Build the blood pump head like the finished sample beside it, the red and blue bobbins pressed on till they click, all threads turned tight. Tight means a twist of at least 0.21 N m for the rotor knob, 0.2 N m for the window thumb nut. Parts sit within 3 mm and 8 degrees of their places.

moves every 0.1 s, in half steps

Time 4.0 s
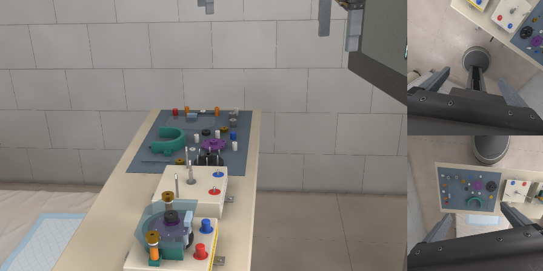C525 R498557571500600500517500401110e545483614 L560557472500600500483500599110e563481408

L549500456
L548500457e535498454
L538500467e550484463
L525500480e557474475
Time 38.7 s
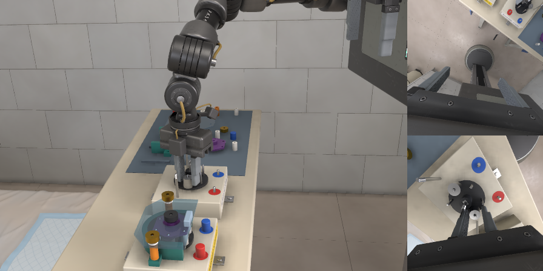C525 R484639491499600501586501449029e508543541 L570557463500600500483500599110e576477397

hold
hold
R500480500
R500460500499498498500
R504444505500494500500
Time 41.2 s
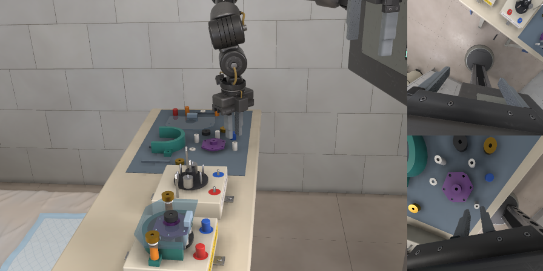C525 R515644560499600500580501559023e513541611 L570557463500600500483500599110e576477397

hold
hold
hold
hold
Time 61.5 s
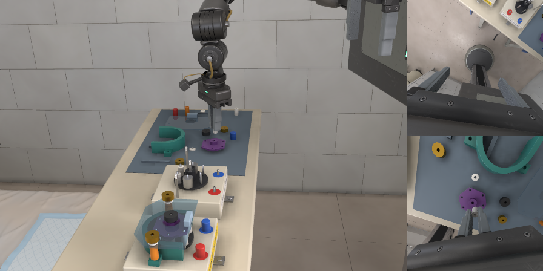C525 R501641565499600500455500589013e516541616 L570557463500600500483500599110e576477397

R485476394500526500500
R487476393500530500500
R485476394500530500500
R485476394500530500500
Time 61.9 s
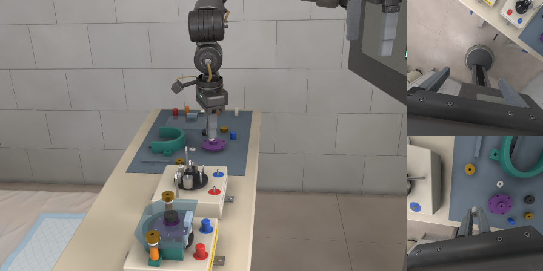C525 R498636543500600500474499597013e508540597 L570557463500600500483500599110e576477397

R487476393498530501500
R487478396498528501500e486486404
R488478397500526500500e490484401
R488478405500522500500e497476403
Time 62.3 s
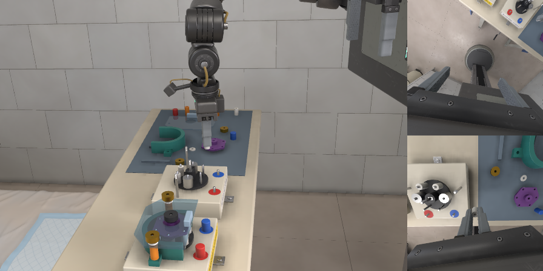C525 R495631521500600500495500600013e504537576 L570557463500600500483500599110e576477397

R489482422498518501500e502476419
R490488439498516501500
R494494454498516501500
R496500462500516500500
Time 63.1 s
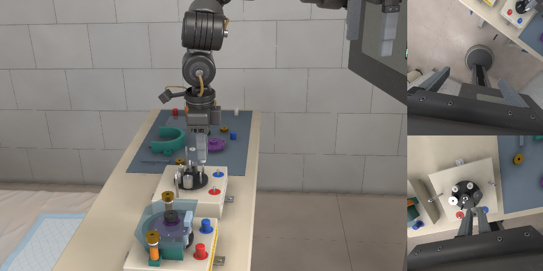C525 R493630502500600500514500599013e505536557 L570557463500600500483500599110e576477397

hold
hold
hold
R503504500
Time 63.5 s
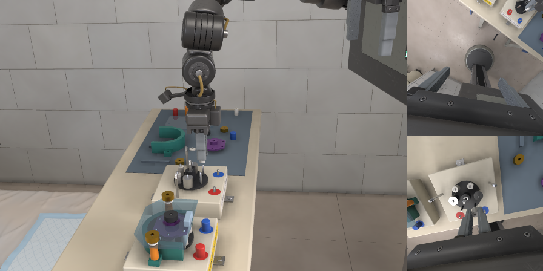C525 R493630502499600500514500599013e505536557 L570557463500600500483500599110e576477397

R503510500
R501512502
R500508500
R500506500
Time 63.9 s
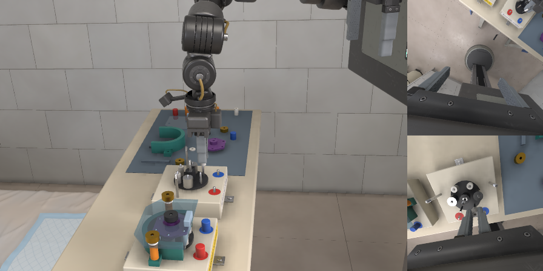C525 R493632502499600500514500599013e505538556 L570557463500600500483500599110e576477397

R500506500
hold
hold
hold
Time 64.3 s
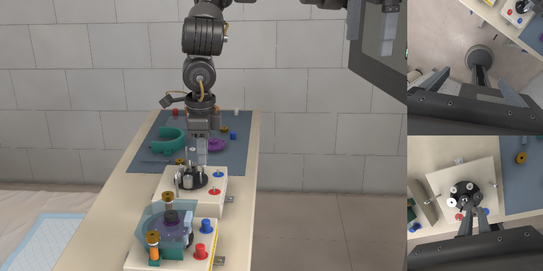C525 R493632502499600500514500599013e505538556 L570557463500600500483500599110e576477397

R500516500
R500532500
R500534500
R500524500500500500510
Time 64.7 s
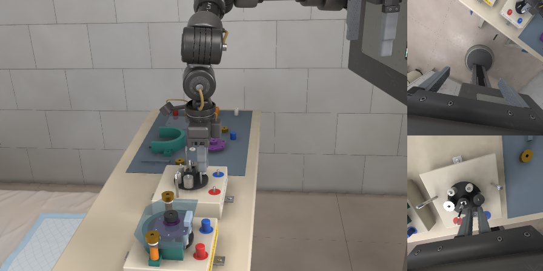C525 R493638502500600500514500599013e505542556 L570557463500600500483500599110e576477397

R500514500500500500508
hold
hold
hold
hold
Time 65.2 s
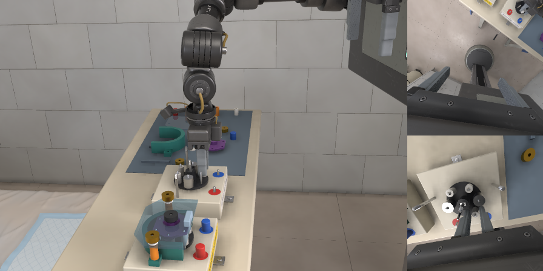C525 R493639502500600500514500599021e505543555 L570557463500600500483500599110e576477397

R500482500
R501462502
R502438506
R507428515500500500503
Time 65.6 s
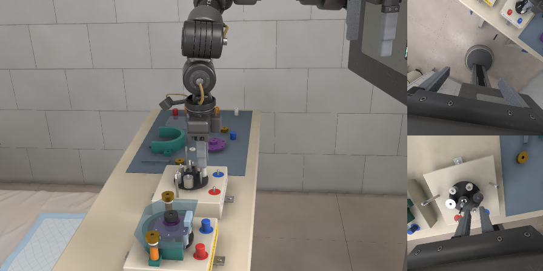C525 R493632502499600500514500599021e505538557 L570557463500600500483500599110e576477397

R513448548e501456553
R519482582
R521506604
R523514609
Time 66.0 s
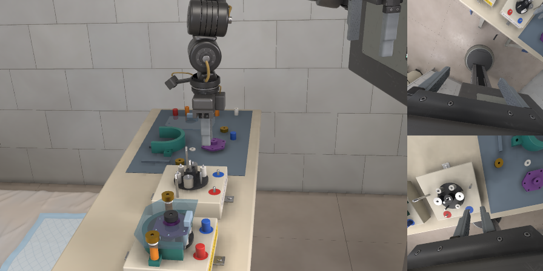C525 R496626517499600500514500599024e505533573 L570557463500600500483500599110e576477397

R524518608
R526518610
R525518605e521506598
R526518607e528502600
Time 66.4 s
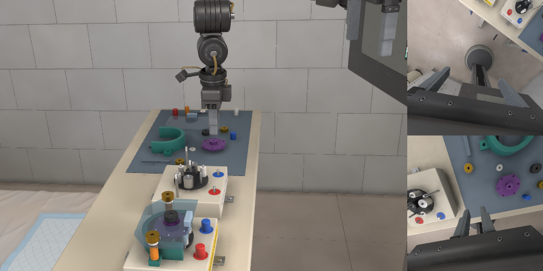C525 R501630540499600500514500599024e508535595 L570557463500600500483500599110e576477397

R526518607
R524518608
R524516608
R524516608
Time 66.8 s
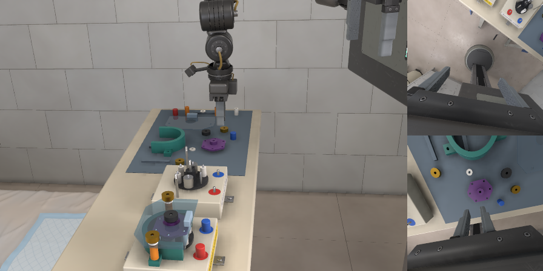C525 R506633563499600500514500599024e516537616 L570557463500600500483500599110e576477397

R523518607
R525518605
R525518605e573514583
R523516607e580508582
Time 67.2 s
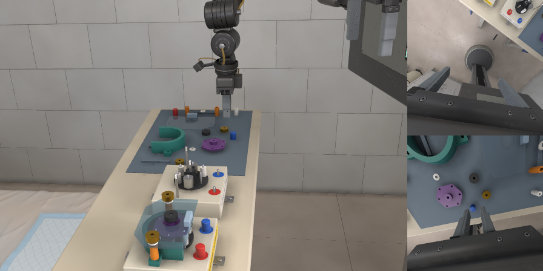C525 R511637585499600500514500599024e531541636 L570557463500600500483500599110e576477397

R524516608
R523518607
R523520607
R522516602
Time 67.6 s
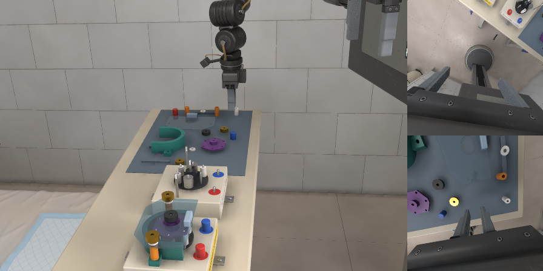C525 R516641608499600500514500599024e549545651 L570557463500600500483500599110e576477397

R522514589
R518512575
R512510554
R506506533
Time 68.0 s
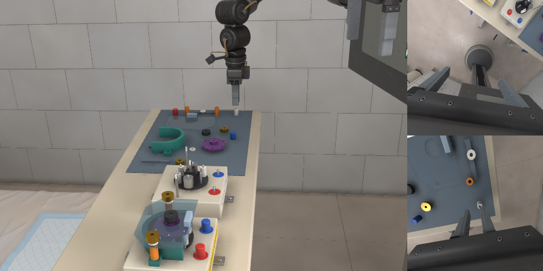C525 R520644624499600500514500599024e563548658 L570557463500600500483500599110e576477397

R502504516
hold
R500500500
hold
R500500500
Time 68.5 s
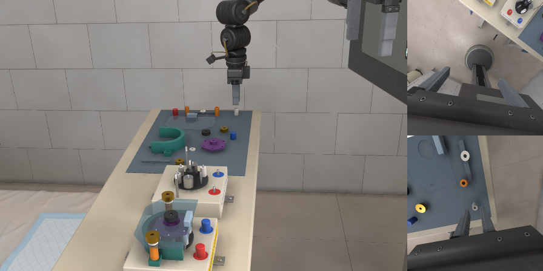C525 R520644626499600500514500599024e565548659 L570557463500600500483500599110e576477397

R500510500
R500520500
R499528498e493512495
R499530498
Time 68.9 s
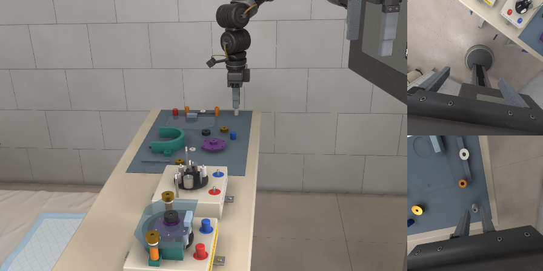C525 R520648626499600500514500599024e563549658 L570557463500600500483500599110e576477397

R500526500
R500518500
hold
hold
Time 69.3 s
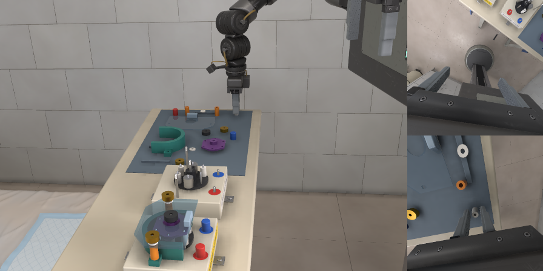C525 R520652626499600500514500599024e562551657 L570557463500600500483500599110e576477397

hold
R500500500500500500477
hold
hold
hold
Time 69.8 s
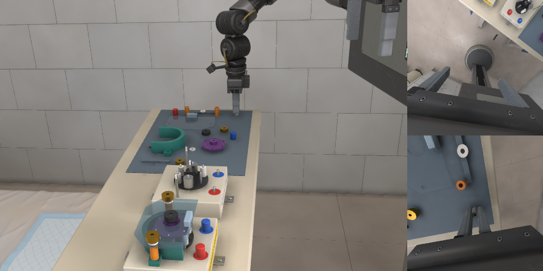C525 R520652626499600500514500599013e562551657 L570557463500600500483500599110e576477397

hold
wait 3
R498484491
R497472480
R491472453
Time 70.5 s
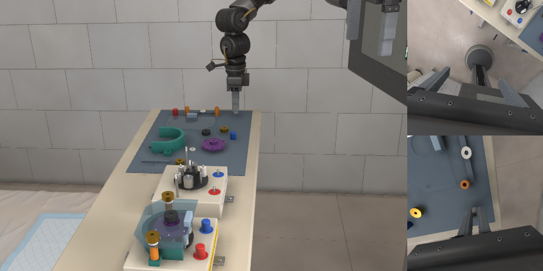C525 R520650625499600500514500599013e562550657 L570557463500600500483500599110e576477397

R484480428
R478484408
R477484396
R476482392
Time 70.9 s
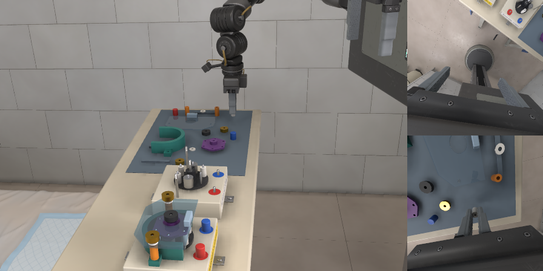C525 R516645607499600501514500599013e548549650 L570557463500600500483500599110e576477397

R478484395e414484436
R478484395
R478482395
R477482393
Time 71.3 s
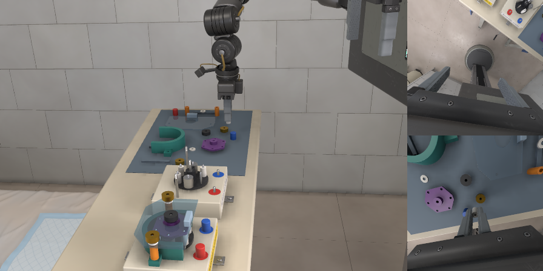C525 R511642584499600501514500599013e529546635 L570557463500600500483500599110e576477397

R477484393
R476484392
R478484395e441484406
R477482393
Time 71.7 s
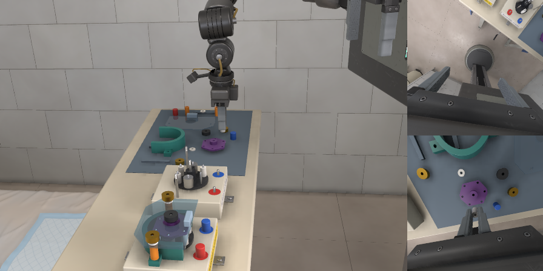C525 R506638562500600500514500599013e515544616 L570557463500600500483500599110e576477397

R477482393
R476484392
R477484393
R477484393e475476397
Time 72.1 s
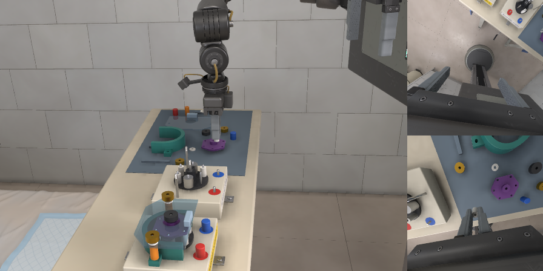C525 R501635539500600501514499599013e507542594 L570557463500600500483500599110e576477397

R478482395e483464391
R477480393e488474392
R477482393e495484397
R477486396
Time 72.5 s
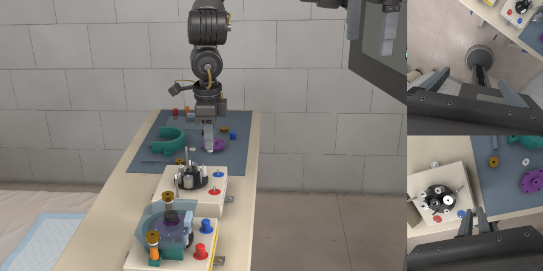C525 R497631517500600501514499599013e504537571 L570557463500600500483500599110e576477397

R476488399
R481490411
R486498427
R489502447
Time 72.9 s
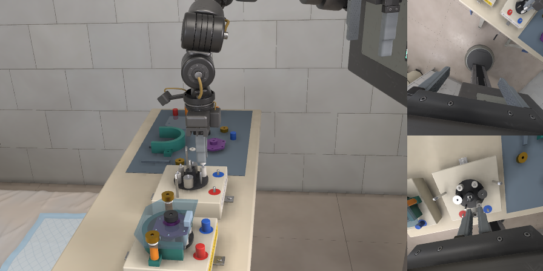C525 R493629499500600501514499599013e506537552 L570557463500600500483500599110e577477397

R492502468
R496500485
R498500497
hold
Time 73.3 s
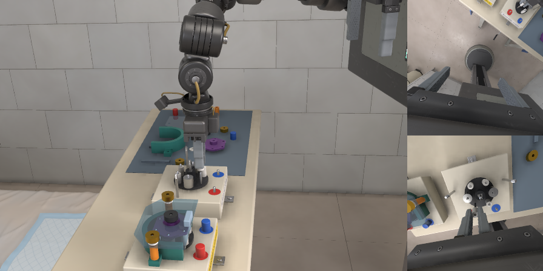C525 R491630493500600500514500599013e507538547 L570557463500600500483500599110e577477397

hold
R500504500
R500510500
R501510502
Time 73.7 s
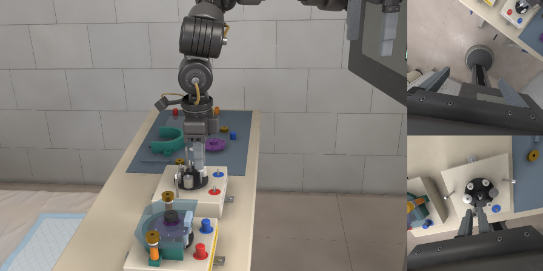C525 R491631493500600500514500599013e507538547 L570557463500600500483500599110e576477397

R501508502
R501508502
R500508500
hold
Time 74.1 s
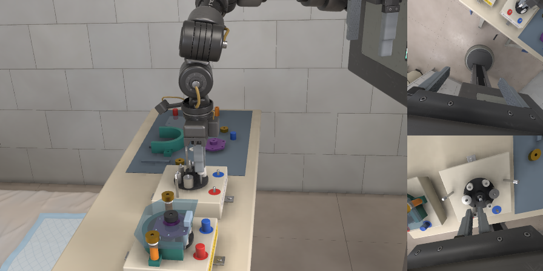C525 R491633493499600500514500599013e507540547 L570557463500600500483500599110e576477397

hold
hold
R501516502
R501532502
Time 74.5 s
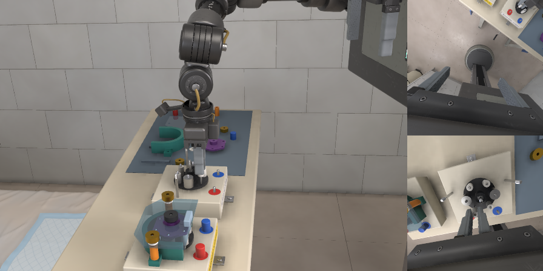C525 R492635493500600500514500599013e507541547 L570557463500600500483500599110e576477397

R500534500
R499524498500500500510
R500512500500500500507
hold
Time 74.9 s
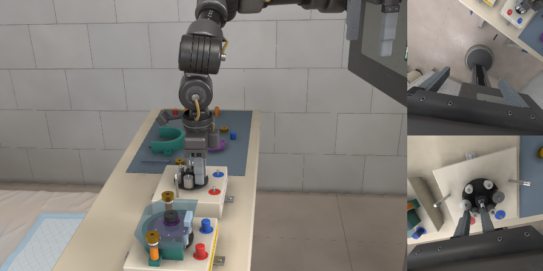C525 R491639493500600500514500599023e506544546 L570557463500600500483500599110e576477397

hold
R500500500
hold
hold
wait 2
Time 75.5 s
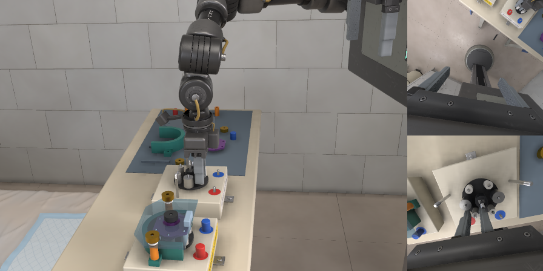C525 R491639493500600500514500599020e506544546 L570557463500600500483500599110e576477397

hold
R501482502
R501464502
R500450503500504500500
